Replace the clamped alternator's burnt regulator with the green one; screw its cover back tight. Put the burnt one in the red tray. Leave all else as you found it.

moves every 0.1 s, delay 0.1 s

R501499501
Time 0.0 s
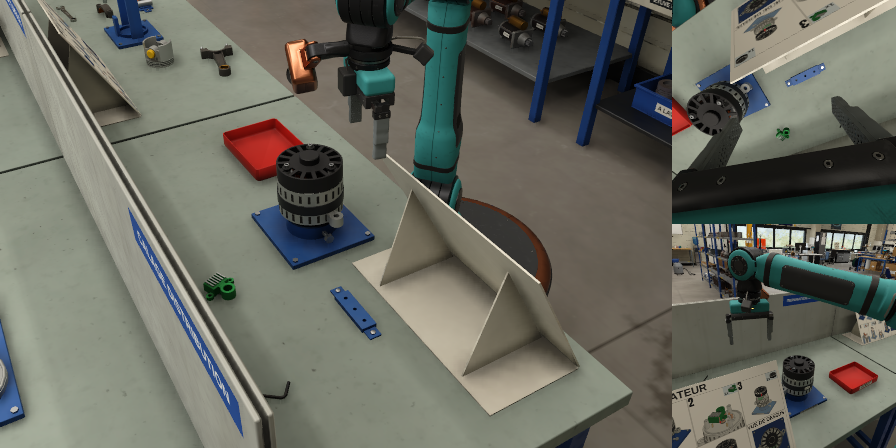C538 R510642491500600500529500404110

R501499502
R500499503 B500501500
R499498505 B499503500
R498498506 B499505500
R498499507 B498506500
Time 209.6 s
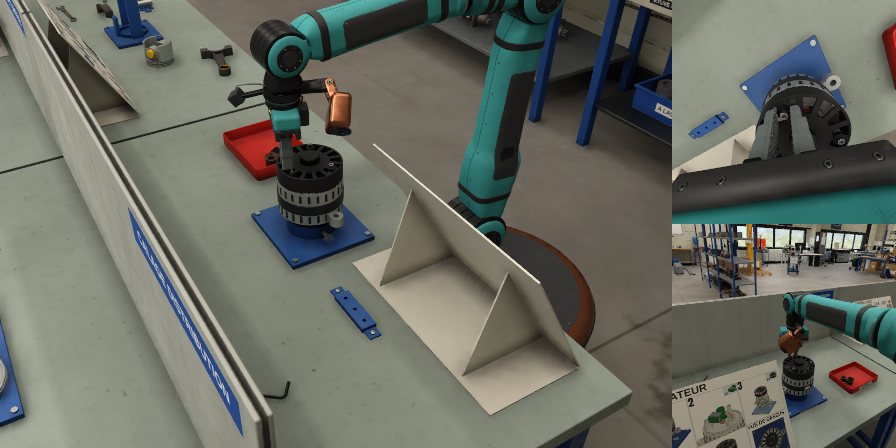C538 R473679529500600500479500598015

R500499500500552500500
R500499500500563500500
R500499500500567500500
R500499501500567500500
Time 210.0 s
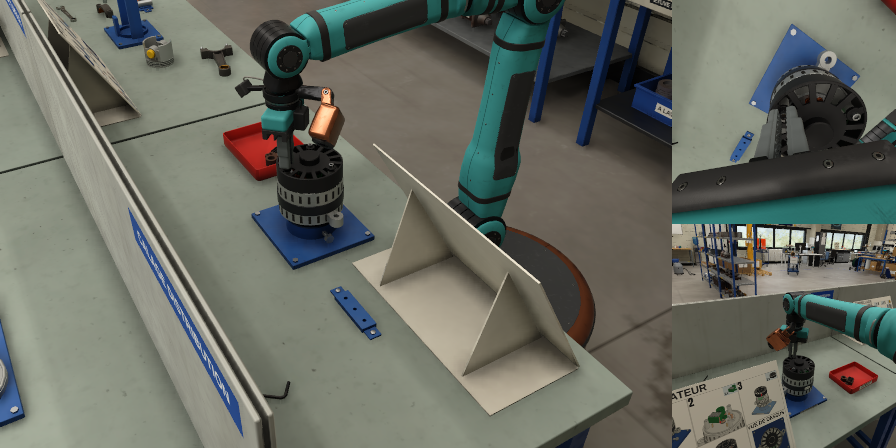C538 R473679529500600500536500593008

R500499501500567501500
R500499501500567501500
R501499501501568501500
R501499501500568500500
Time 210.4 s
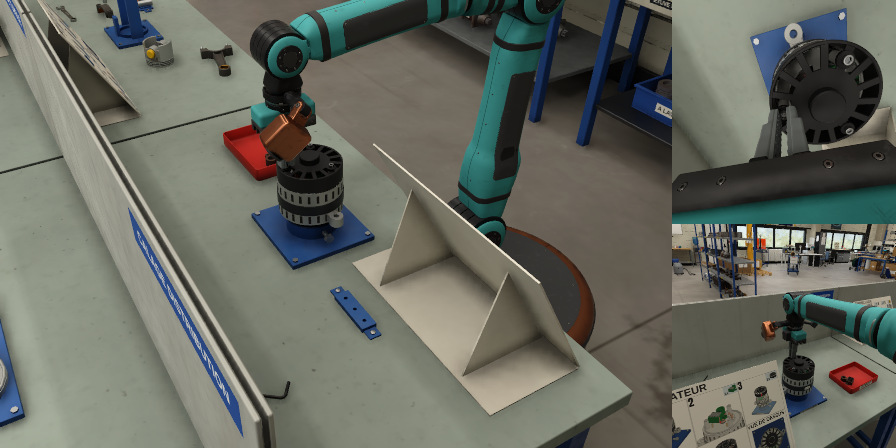C538 R473679529500600500592500539008

R501499501500567500500
R501499501500566501500
R501499501501566500500
R501499501501566500500
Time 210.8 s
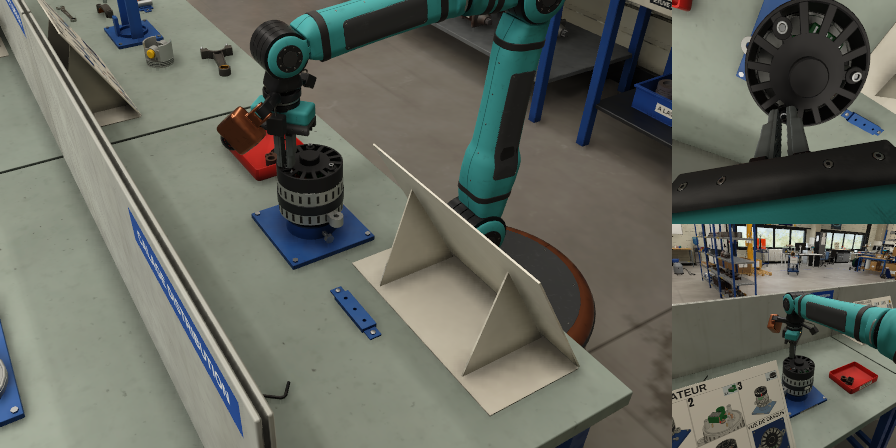C538 R473679529500600499591500459008

R501499501501567500500
R501499501501567500500
R501499501501567500500
R501499501501566500500
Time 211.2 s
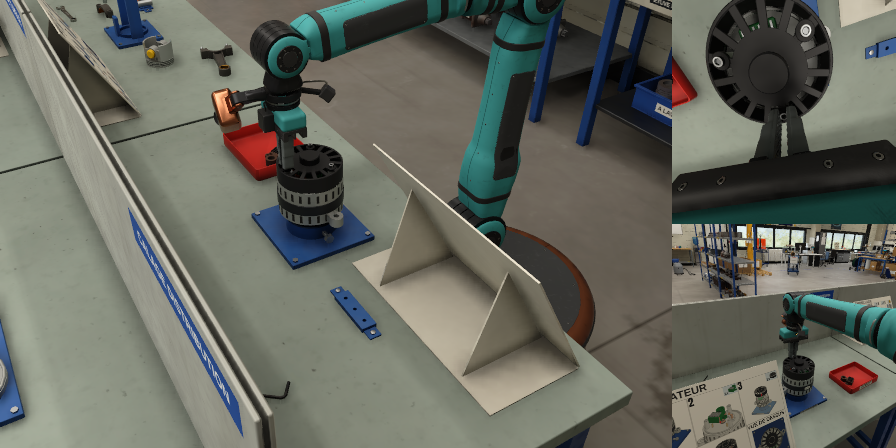C538 R473679529500600500534500406008

R501499501501566500500
R501499501501566500500
R501499501501567500500
R501499501501567500500
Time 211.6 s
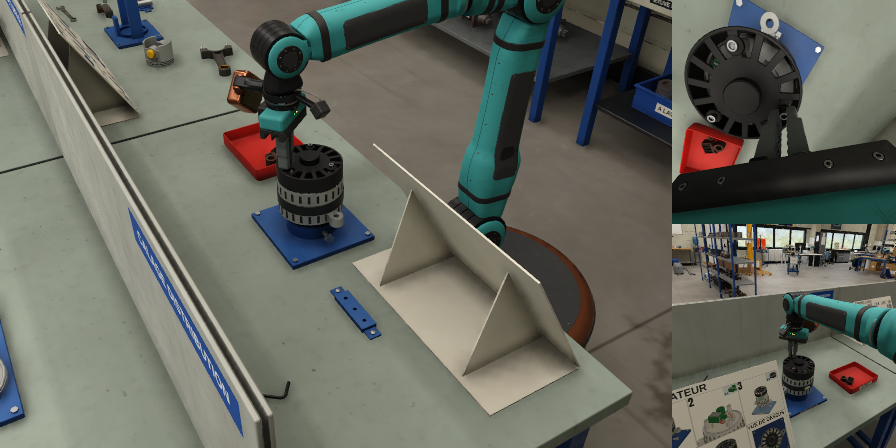C538 R473679529500600500456500410008

R501499500500567499500
R501499500500566499500
R501499500500566499500
R501499500500566500500
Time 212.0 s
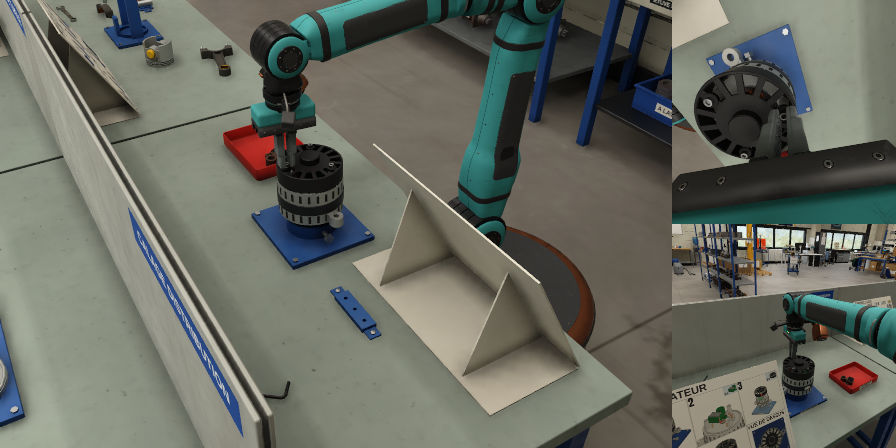C538 R473679529500600500405500470008

R501499500500567500500
R501499500500567500500
R501499500500565499500
R501499500500548500500
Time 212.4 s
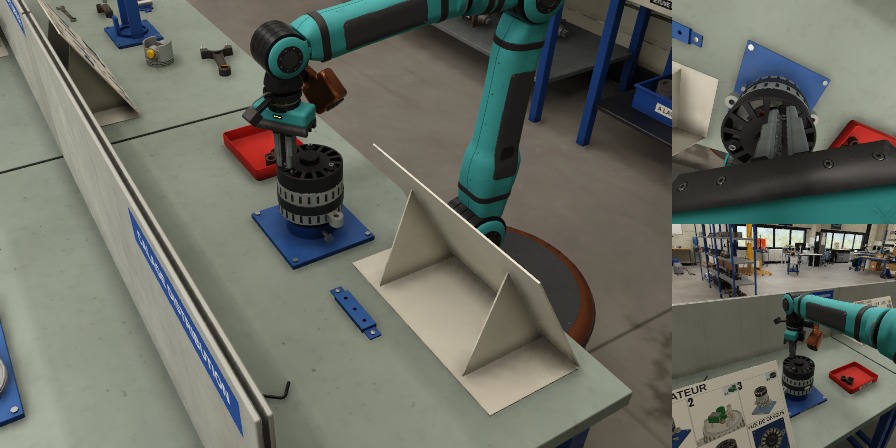C538 R473679529500600500412500548008

R501499500499527500500
R501499500499509500500
hold
hold
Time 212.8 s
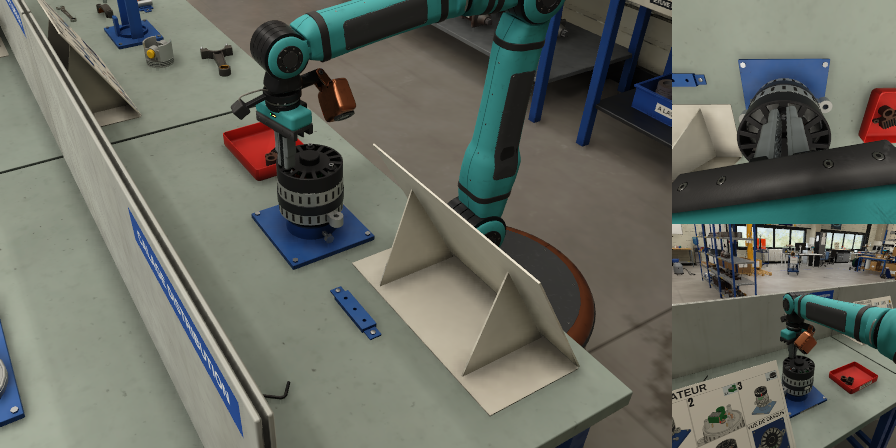C538 R473679529500600500433500574008

R501499500500477500510
R501499500500455500509
R501499500500438500500
R501498501500434500500
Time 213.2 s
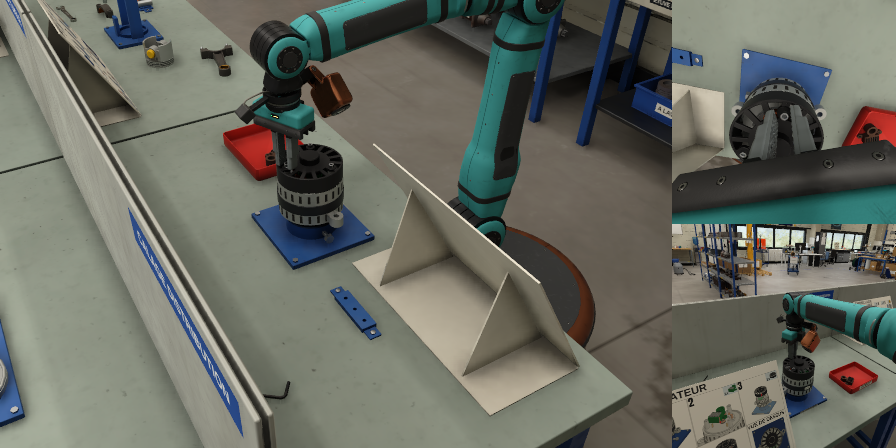C538 R473679529500600500413500549017

R501498501500433500500
R501499501500433500500
R500499500500434500500
R500499500500434500500
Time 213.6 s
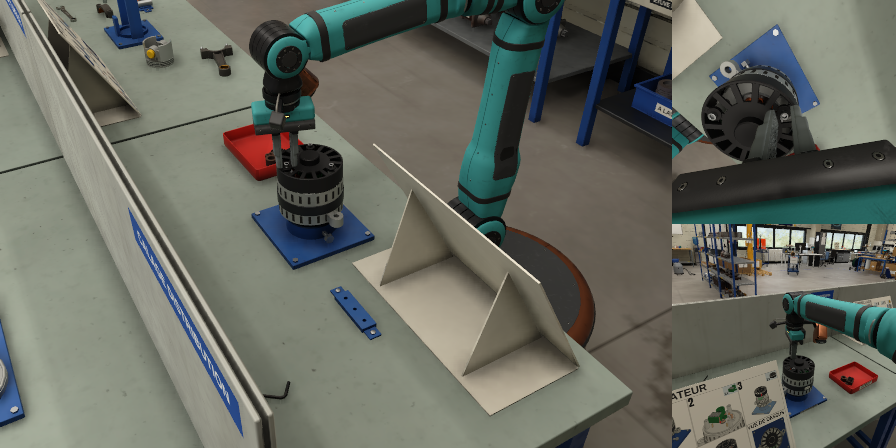C538 R473679529501600500404501471017

R501499500499434501500
R501499501499433501500
R501499501499433501500
R501499501500433500500
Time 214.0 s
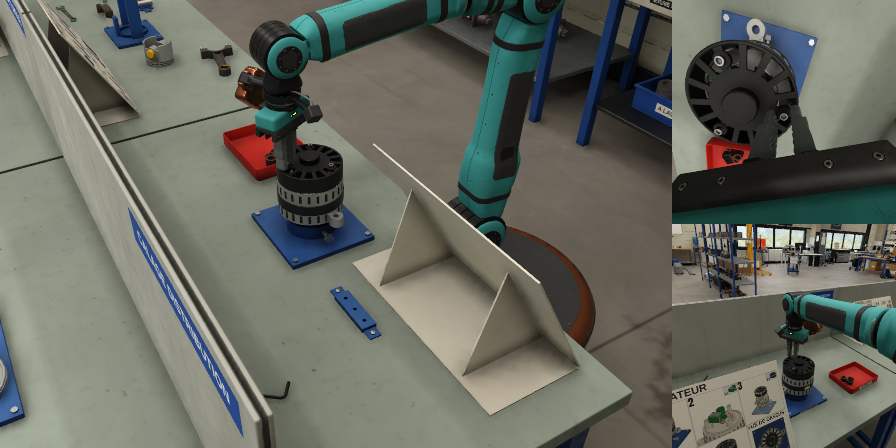C538 R473679529500600500454500411017

R501499500500434500500
R501499500500434500500
R501499501499434500500
R501499501499433500500
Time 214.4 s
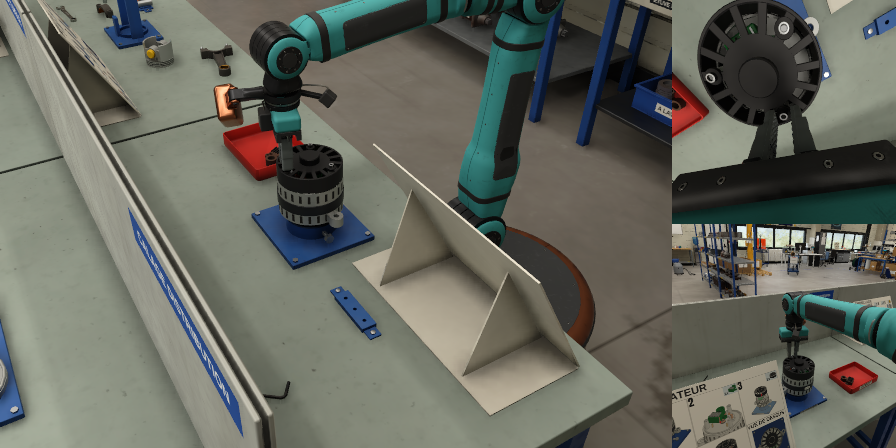C538 R473679529500600501532501405017

R501499501499433500500
R501499500499433501500
R501499500499434500500
R501499501500434500500
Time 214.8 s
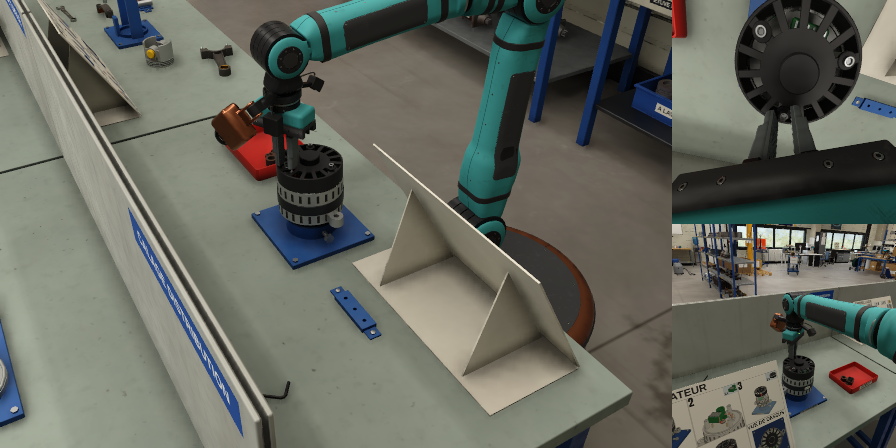C538 R473679529500600500591500458017

R500499501500434500500
R500499501500433500500
R501498500499433500500
R501498500500433500500
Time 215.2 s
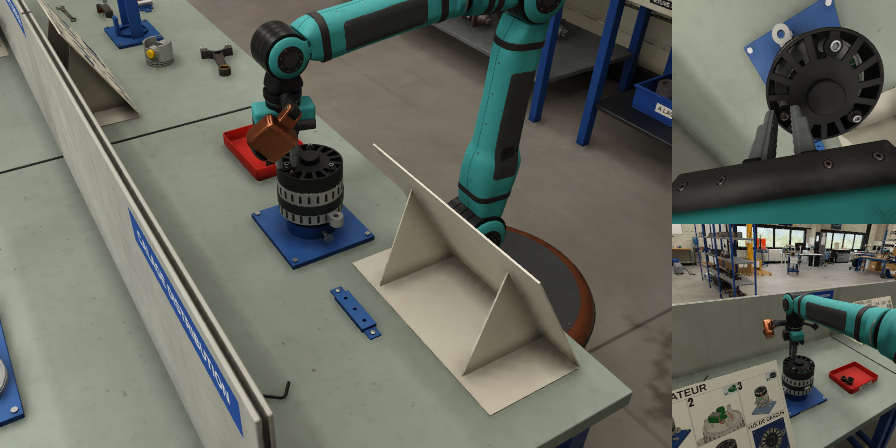C538 R473679529499600500593500536017

R501499500500434500500
R501499501500434500500
R501499501500434499500
R501499501500433499500
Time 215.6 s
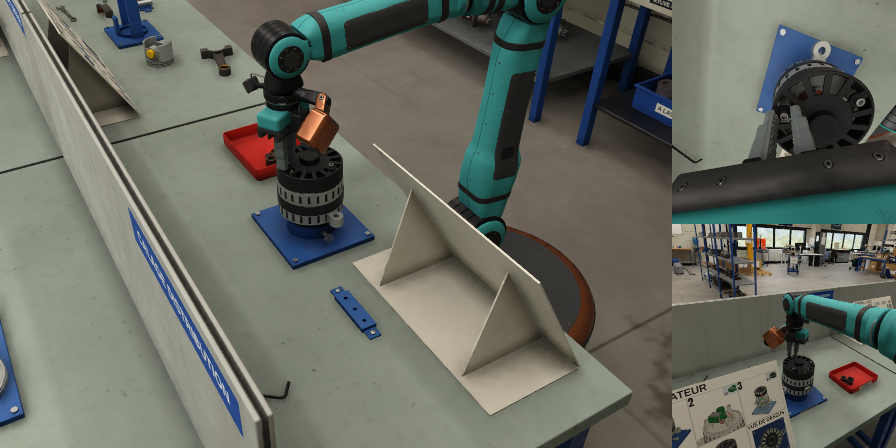C538 R473679529499600500539501592017

R501499500500443500500
R501499500500465500500
R501499500500495500483
R501499501501528500500
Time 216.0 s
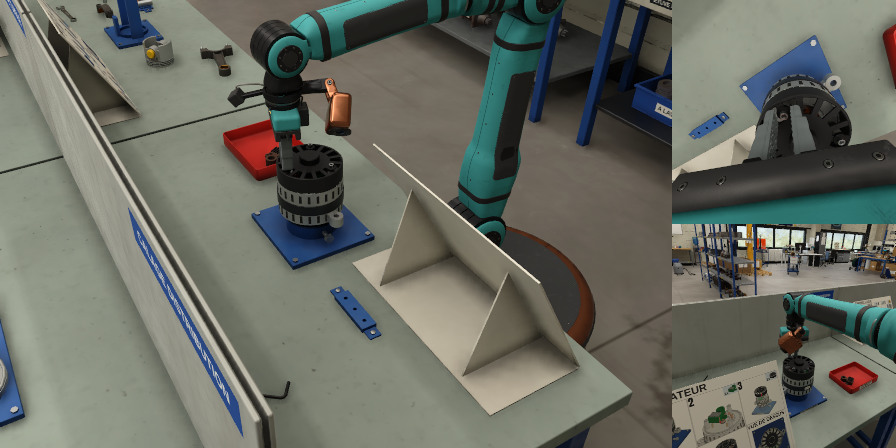C538 R473679529500600499480501598017

R500499501501551500500
R501499501500564500500
R501499500500567500500
R501499500500567500500
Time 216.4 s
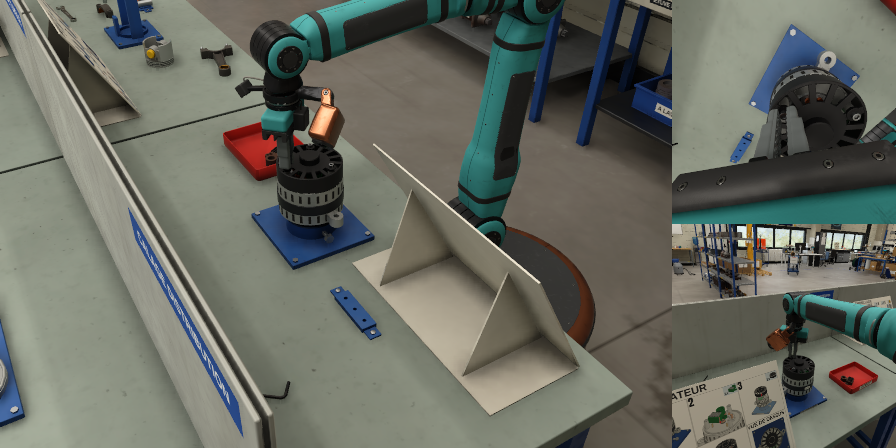C538 R473679529500600500537500593009

R501499501500566500500
R501499501500566501500
R501499501500567501500
R501499501500567501500
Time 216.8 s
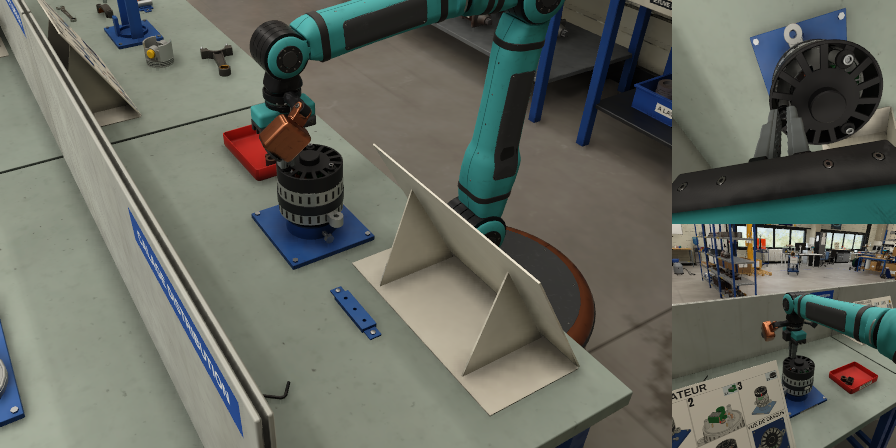C538 R473679529500600500592500538009

R501499501500567500500
R501499501500566500500
R501499501501566500500
R501499501501566500500
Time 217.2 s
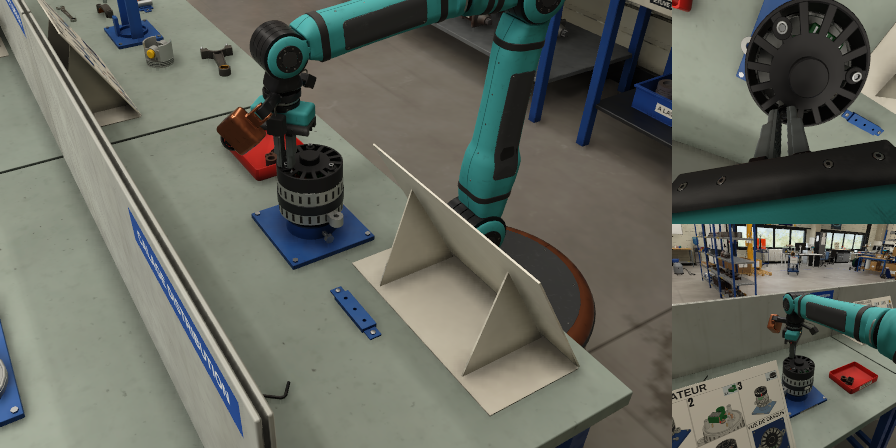C538 R473679529500600500591500459009

R501499501501567500500
R501499501501567501500
R501499501501567500500
R501499501501566500500
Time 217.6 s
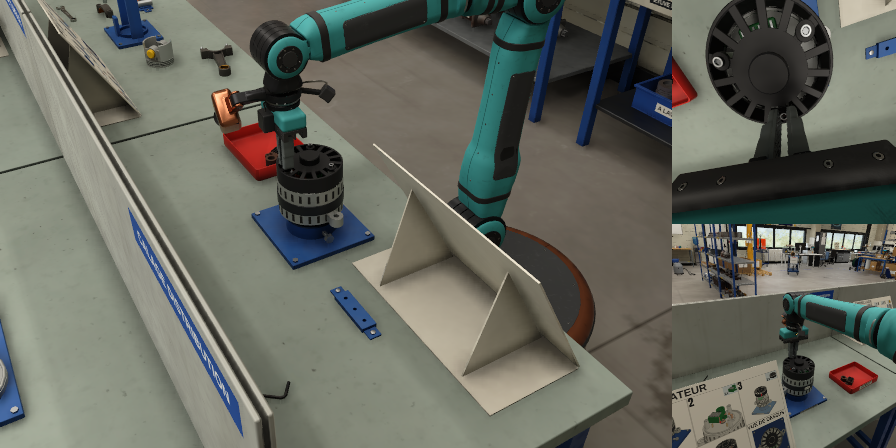C538 R473679529500600500534500406009

R501499501501566500500
R501499501501566500500
R501499501501567500500
R501499501501567500500
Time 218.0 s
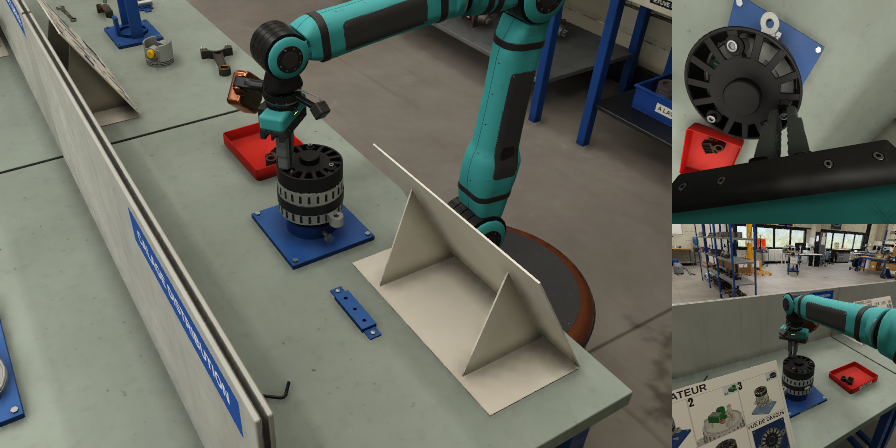C538 R473679529500600500456500410009

R501499500500567500500
R501499500500566499500
R501499500500566499500
R501499500500566499500
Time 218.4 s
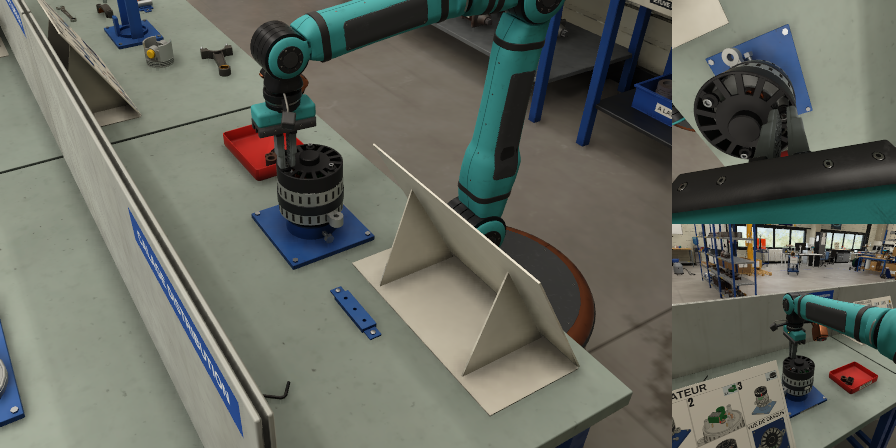C538 R473679529500600500405500470009

R501499500500567500500
R501499500500567500500
R501499500500565500500
R501499500500548500500
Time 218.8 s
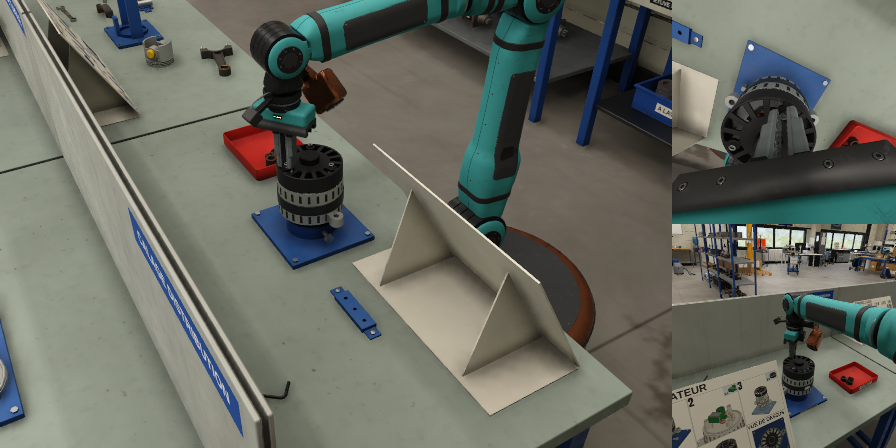C538 R473679529500600500412500548009

R501499500500527500500
hold
hold
hold
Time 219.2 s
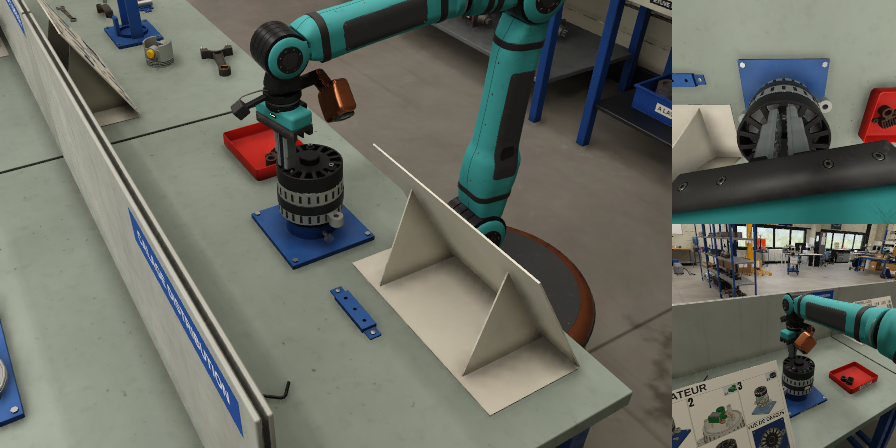C538 R473679529500600500433500574009

R501499500499477500510
R501499500499455500508
R501499501499438500500
R501499501500434500500
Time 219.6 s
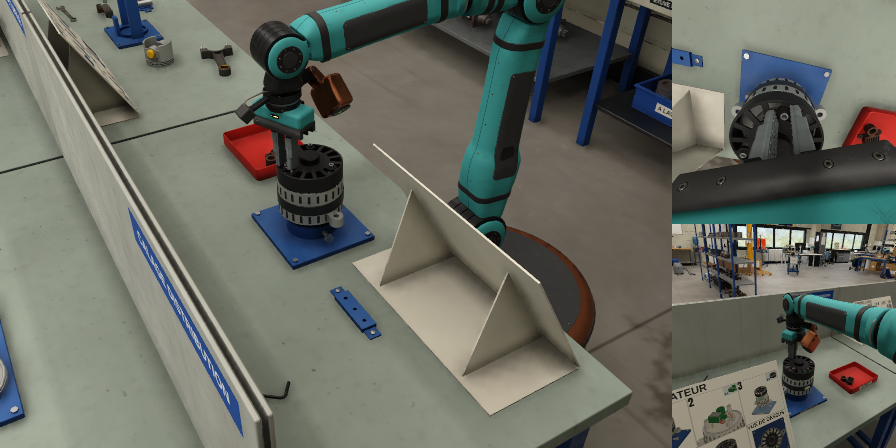C538 R473679529500600500413500550017

R501499501500433500500
R501499500500433500500
R501499500500433500500
R501499500500434501500
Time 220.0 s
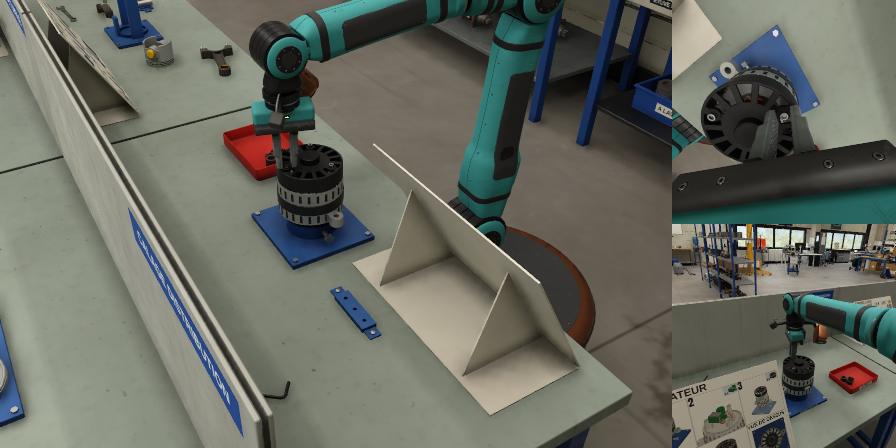C538 R473679529501600500404501472017

R501499501500434501500
R501499501500434501500
R500499501500433500500
R500499500500433500500
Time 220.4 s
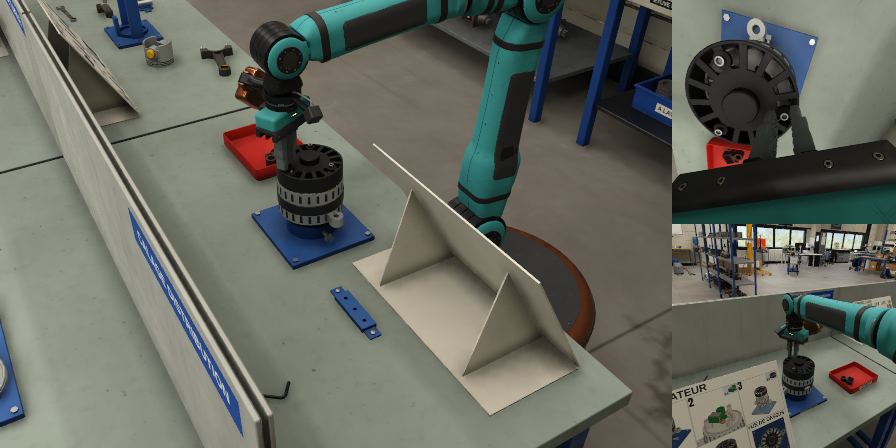C538 R473679529500600501454501411017

R501499500499433500500
R501499501499434500500
R501498501499434500500
R501499501499434500500
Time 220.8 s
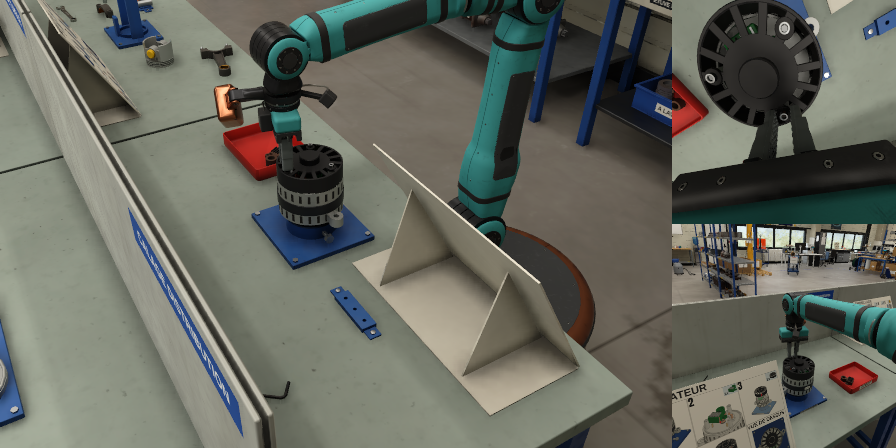C538 R473679529500600501532500405017

R501499500499433500500
R501499500499433500500
R501499500499433501500
R501499501499434500500
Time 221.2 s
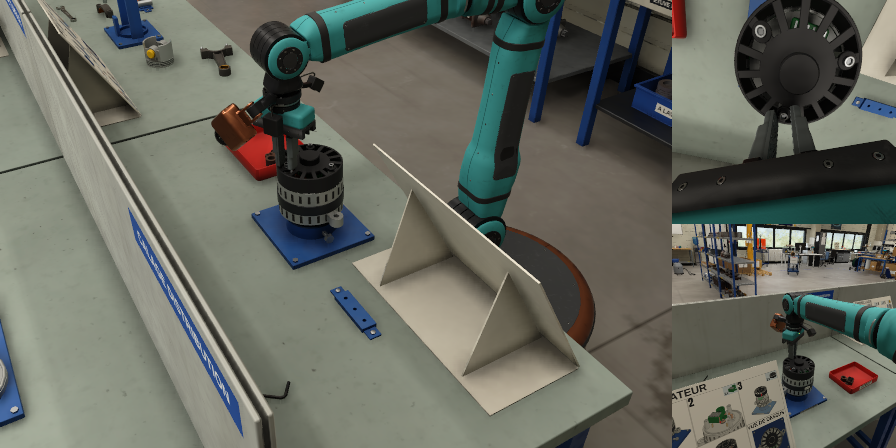C538 R473679529500600500591500458017

R501499501500434500500
R501499501500434500500
R500499500500433500500
R501499500500433500500
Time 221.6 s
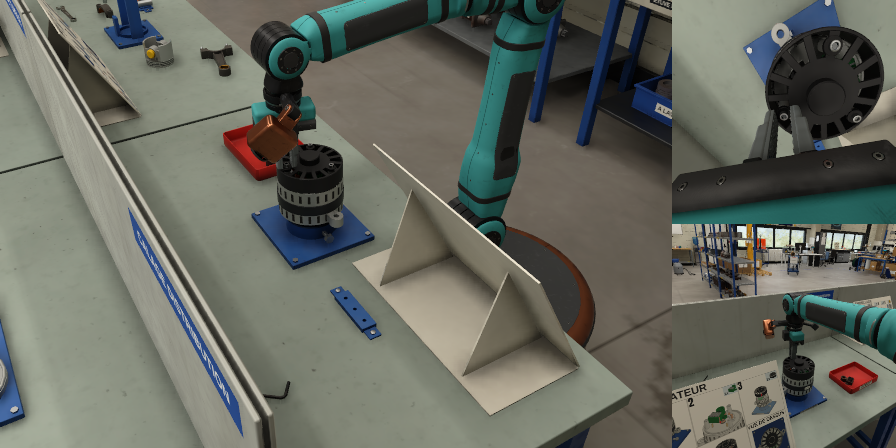C538 R473680529499600500593500536017

R501499500500433500500
R501499501500434499500
R501498501500434499500
R500499501500434499500
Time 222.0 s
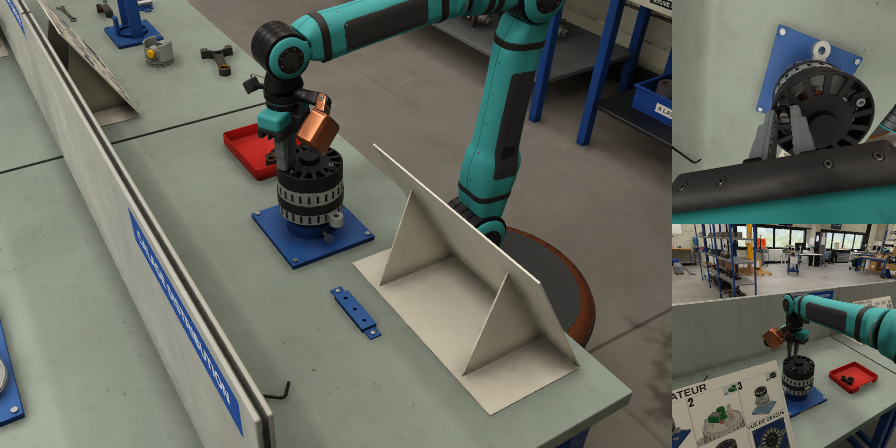C538 R473679529500600500539500592017

R501499500500443500500
R501499500500464500500
R501499500500495500483
R501499501500528500500
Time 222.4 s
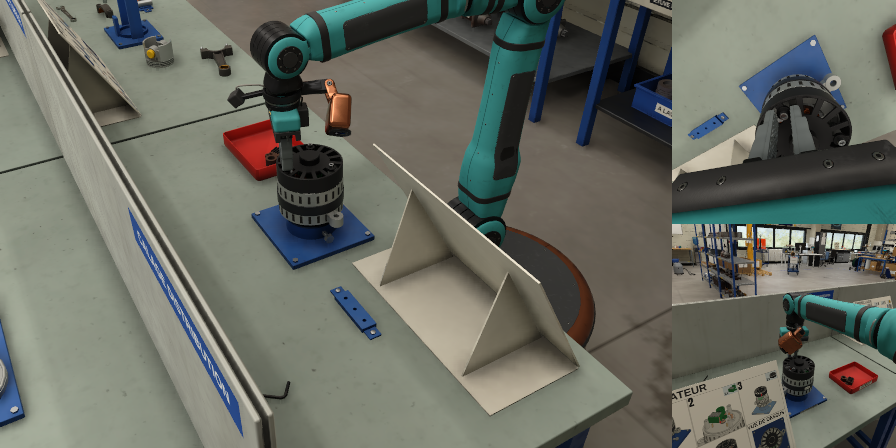C538 R473679529500600500479500598013

R501499501500552500500
R501499501500563500500
R501499501500566500500
R501499501500567500500
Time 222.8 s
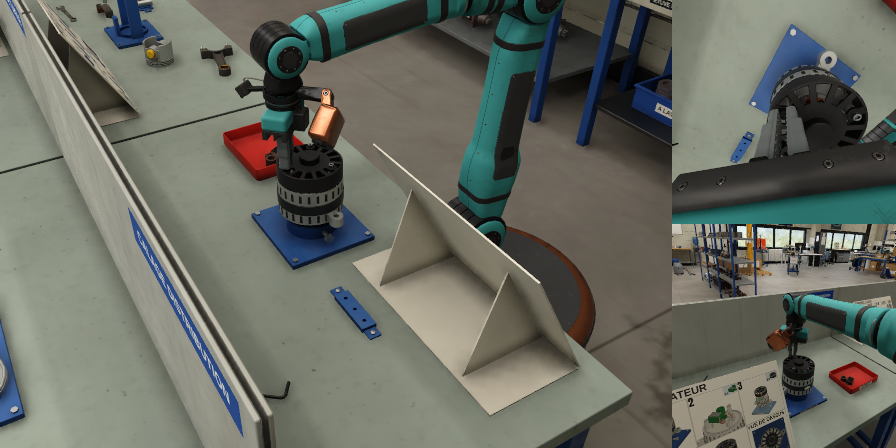C538 R473679529500600500537500593008

R501499501500567500500
R501499501500567500500
R501499501500566500500
R501499501501566500500
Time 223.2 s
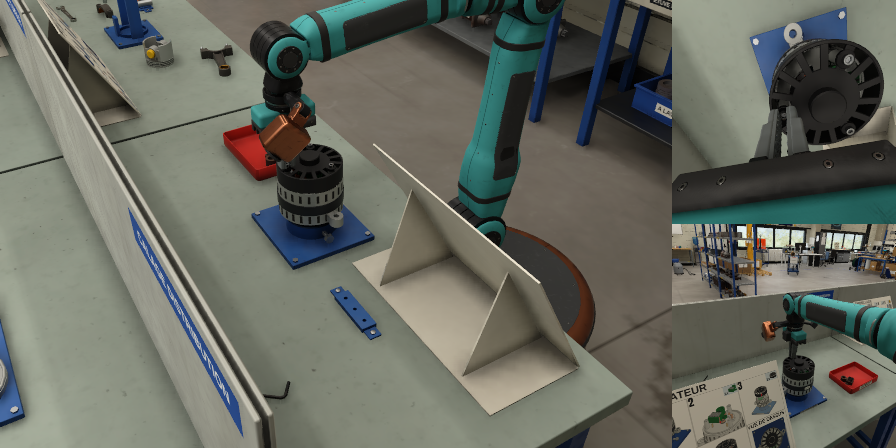C538 R473679529500600499593500538008

R501499501501566500500
R501499501501567500500
R501499501501567501500
R501499501501567501500
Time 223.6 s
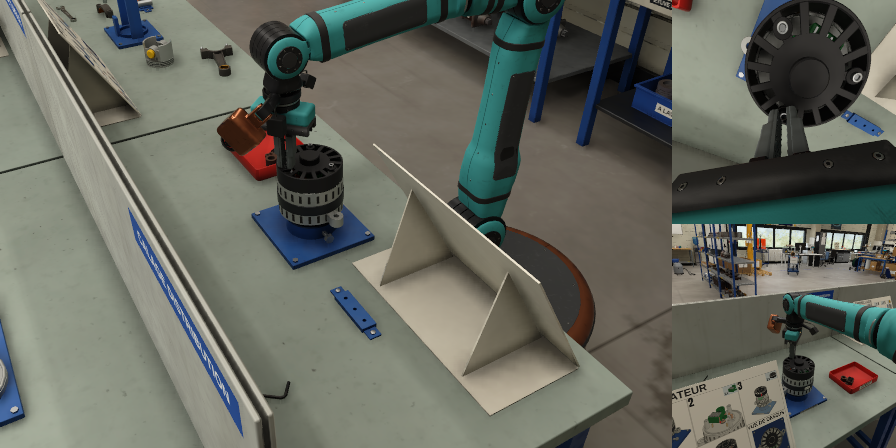C538 R473679529500600500591500459008

R501499501501566501500
R501499501500566500500
R501499501500566500500
R501499501501567500500
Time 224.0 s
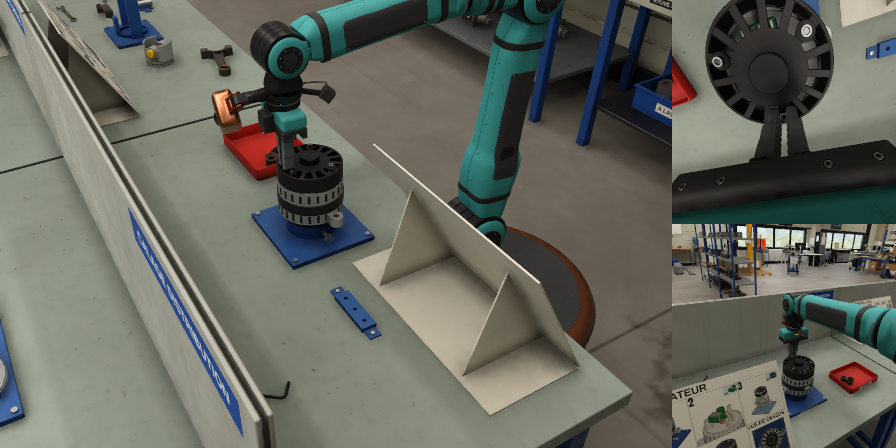C538 R473680529500600500534500406008

R501499501501567500500
R501499501501567500500
R501499501501566500500
R501499501500566499500
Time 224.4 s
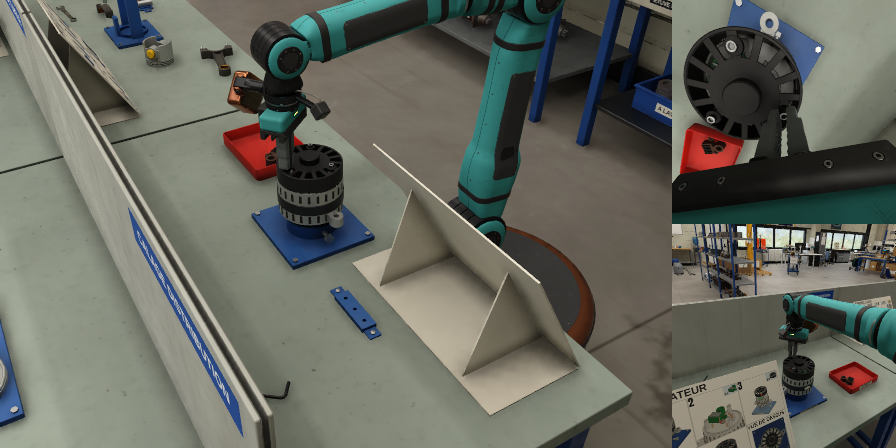C538 R473680529500600500456500410008

R501499501500566499500
R501499500500567499500
R501499500501567500500
R501499500501567499500
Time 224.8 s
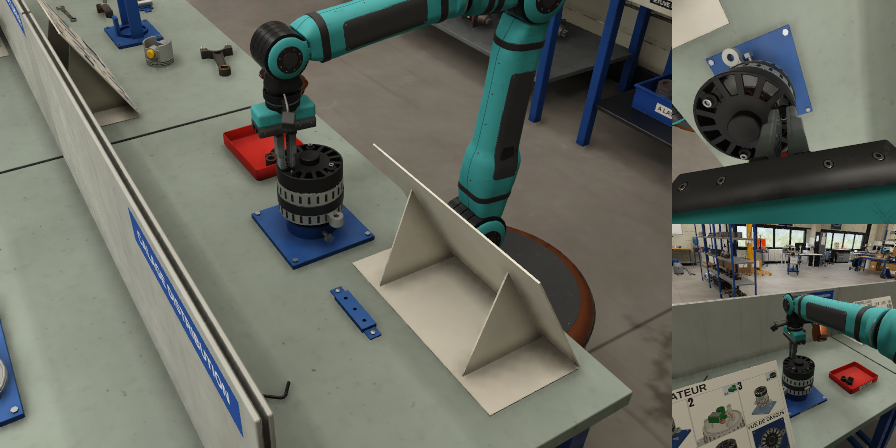C538 R473680529500600500405500470008

R501499500500566499500
R501499500500566500500
R501499500500565500500
R501499500500549500500
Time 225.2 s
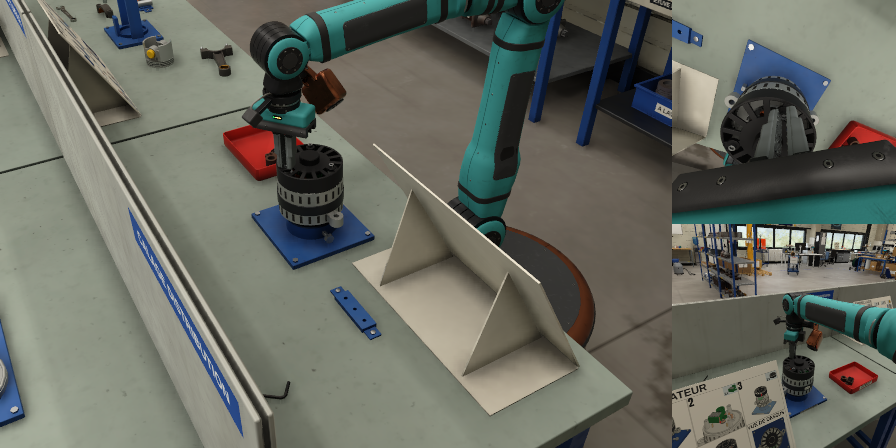C538 R473680529500600501412500548008

R501499500499527500500
hold
hold
hold
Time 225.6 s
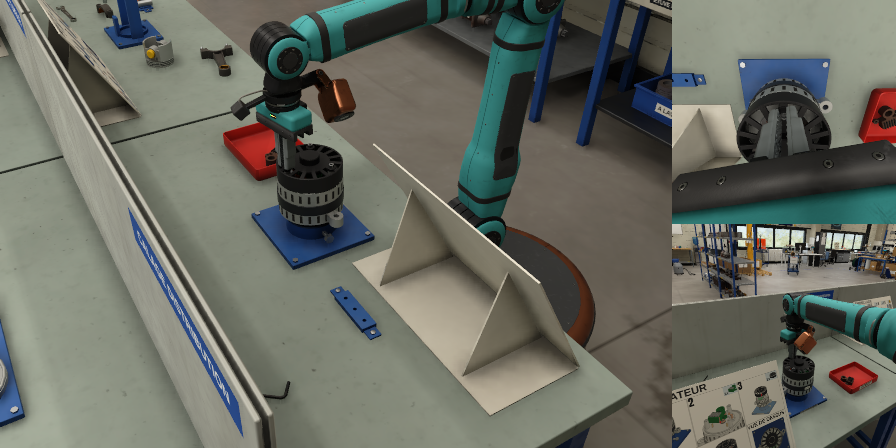C538 R473680529500600500433500574008

R501499500500477500510
R501499500500454500509
R501499500500436500500
R501499501500432500500
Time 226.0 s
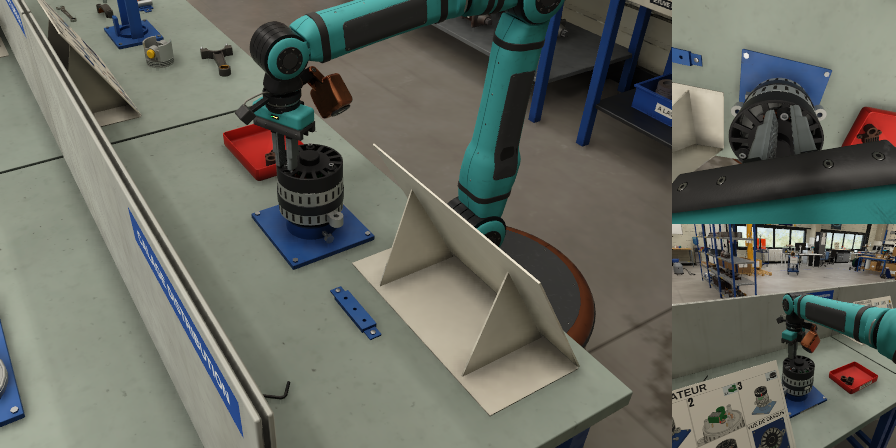C538 R473680529500600500413500549017

R501499501500432500500
R501499501500432500500
R501499500500432500500
R501499500499432500500
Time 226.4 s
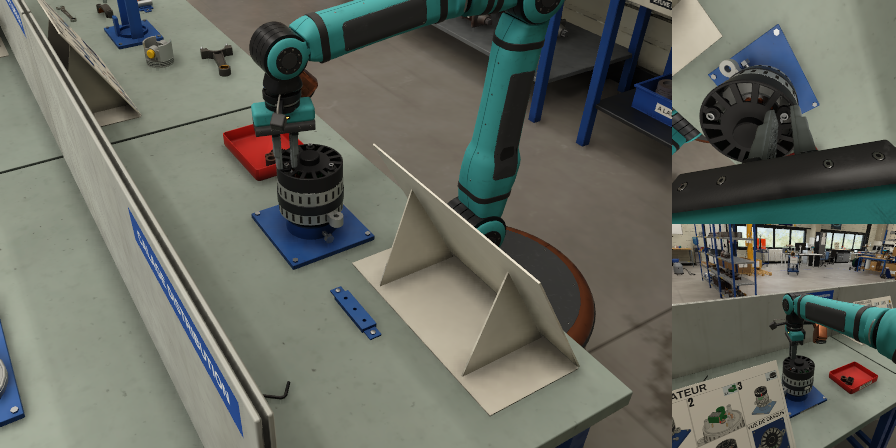C538 R473680529501600500405501469017

R501499501499432500500
R500499501499432501500
R500499501500431501500
R501499500500431501500
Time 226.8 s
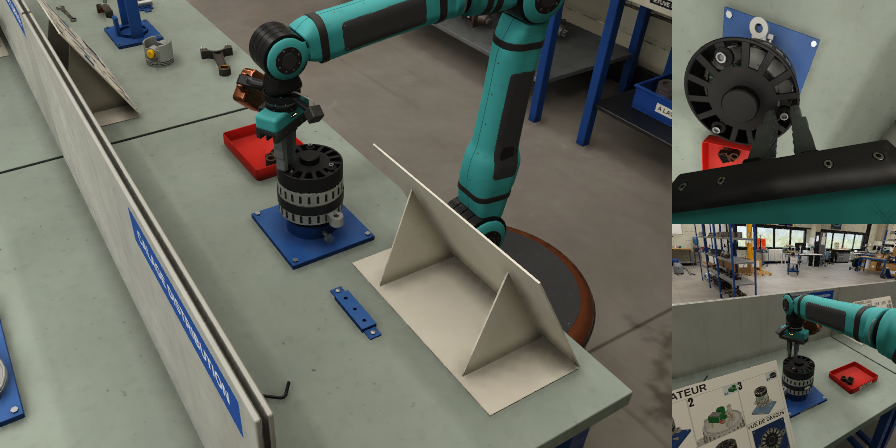C538 R473680529501600500458500409017

R501499500500432500500
R501499501499432500500
R501498501499432500500
R501498501499432500500
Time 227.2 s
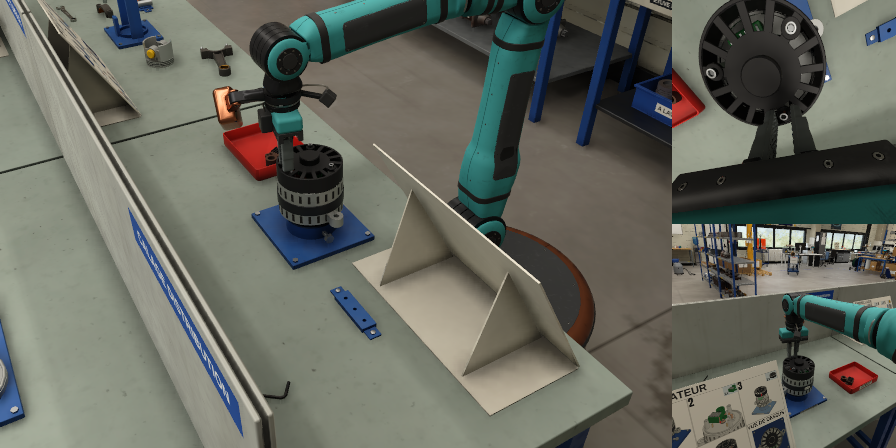C538 R473680529500600501539500408017

R501499500499432500500
R501499500499432500500
R501499500499432500500
R501499501500432500500
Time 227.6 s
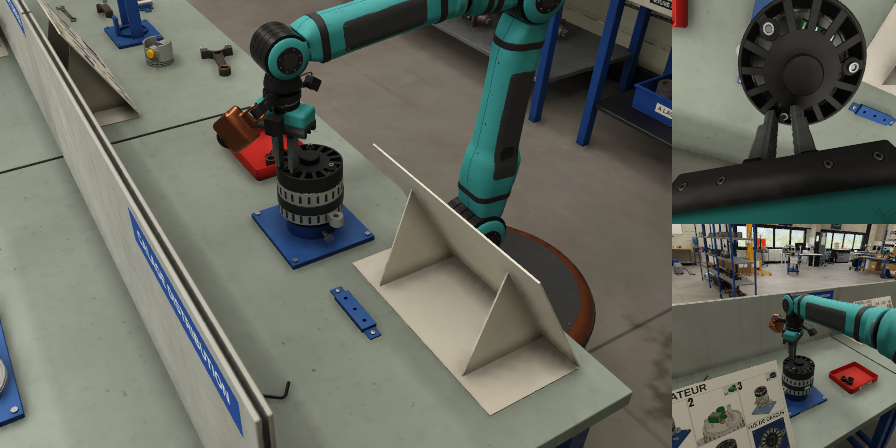C538 R473680529500600500594500466017

R501499501500431500500
R501499501500431500500
R501499500499432500500
R501499500499432500500
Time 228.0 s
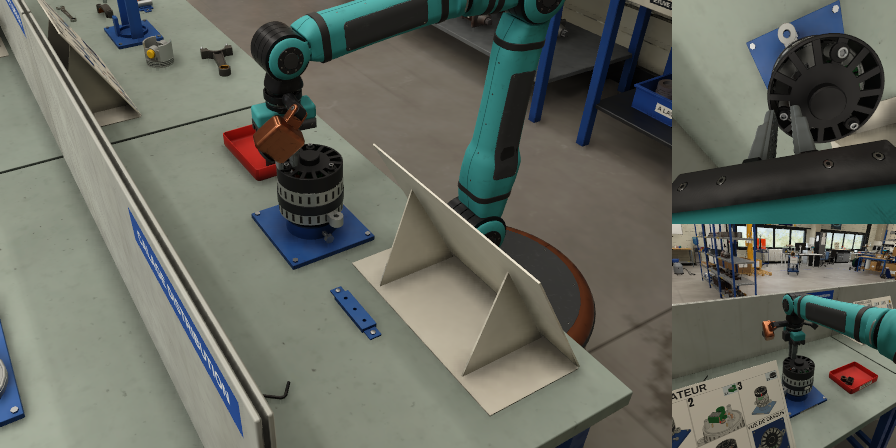C538 R473680529500600500589500546017

R500499500500432500500
R500499501500435500500
R501499501500455500500
R501499501500481499483
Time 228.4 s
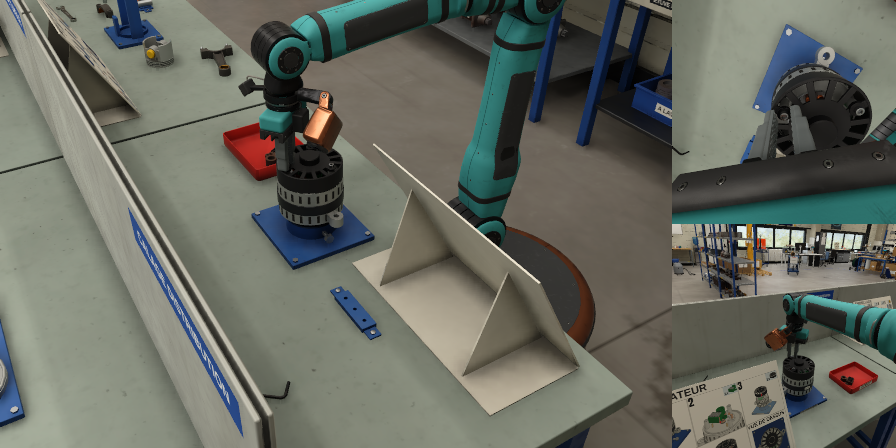C538 R473680529500600499528501596017

R501499500500516499500
R501499500501544500500
R501499501501562500500
R501499501500568500500
